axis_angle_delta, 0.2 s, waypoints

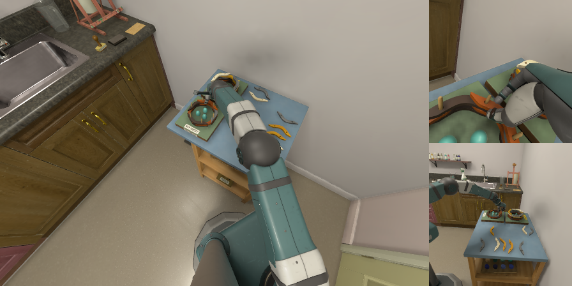R 214 781 70, -25 18 -95, 57 82 0, 5, tips 16 32 125, 16 60 126, 6 44 70. Base. Head 62 63. Camera -30 229 740, 21 40 -89, 88 -47 0

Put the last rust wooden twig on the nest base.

position: 0.0 0.0 0.0; gripper: 0.9; thumb: 0.0 -0.4 0.0; index: 0.0 0.4 0.0; middle: 0.0 0.0 0.0
